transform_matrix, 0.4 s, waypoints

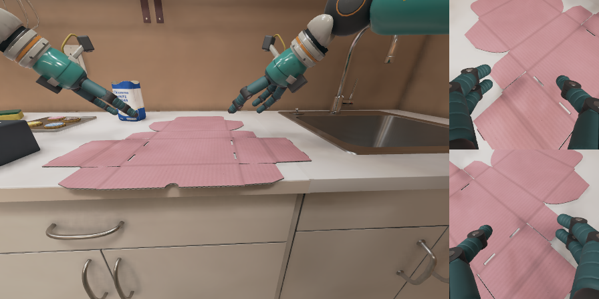R 613 -81 1005, 48 54 -69, 71 -70 -6, 90, tips 0 -54 146, 12 53 147, -12 53 147. L 615 226 1001, 50 -50 -70, -70 -71 1, 90, tips 0 54 146, 12 -53 147, -12 -53 147. Base. Head -3 24. Camera 201 -4 1071, 91 -4 -40, -5 -100 0
right matrix: 0.518 0.708 0.480 0.613 0.462 -0.704 0.540 -0.081 0.720 -0.058 -0.691 1.005; gripper: 0.090; thumb: 0.000 -0.054 0.146; index: 0.012 0.053 0.147; middle: -0.012 0.053 0.147
left matrix: 0.503 -0.704 0.502 0.615 -0.491 -0.711 -0.503 0.226 0.711 0.006 -0.703 1.001; gripper: 0.090; thumb: 0.000 0.054 0.146; index: 0.012 -0.053 0.147; middle: -0.012 -0.053 0.147
base: 0.000 0.000 0.000
head: -0.047 0.413

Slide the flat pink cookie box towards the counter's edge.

right matrix: 0.500 0.709 0.497 0.618 0.494 -0.705 0.509 -0.090 0.711 -0.009 -0.703 1.003; thumb: 0.000 -0.054 0.145
left matrix: 0.502 -0.704 0.503 0.615 -0.492 -0.711 -0.503 0.226 0.712 0.005 -0.702 1.002; gripper: 0.091
